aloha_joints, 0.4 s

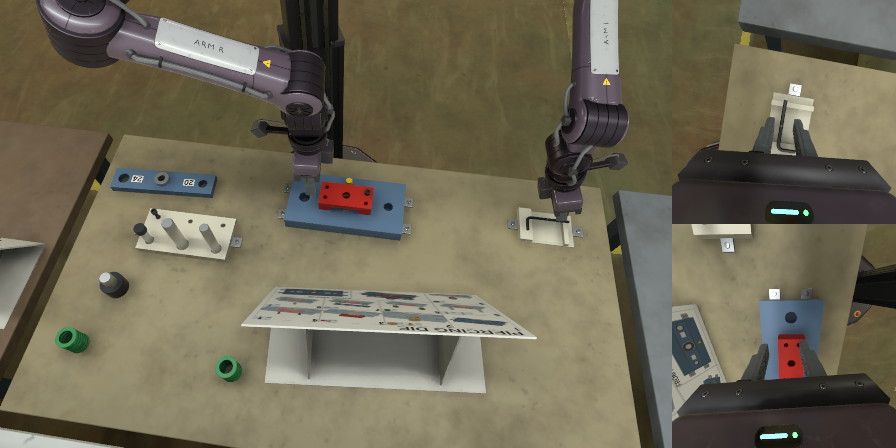R joints 82 36 -111 109 -68 -15 92, 386 -130 131, 0 0 -100, -94 35 0, 43. L joints 67 36 -95 57 -65 -25 1, 575 363 70, 11 32 -94, 94 -34 0, 26. Torso joints 916. Base. Camera 888 -227 902, -45 13 -89, 29 96 -1
[1.178, 0.628, -1.661, 0.995, -1.129, -0.441, 0.009, 0.24, 1.431, 0.637, -1.933, 1.908, -1.180, -0.257, 1.601, 0.40, 0.916, 0.000, 0.000, 0.000]

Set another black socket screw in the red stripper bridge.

[1.177, 0.628, -1.662, 0.993, -1.129, -0.440, 0.008, 0.24, 1.510, 0.968, -2.046, 2.043, -1.105, -0.265, 1.067, 0.40, 0.916, 0.000, 0.000, 0.000]
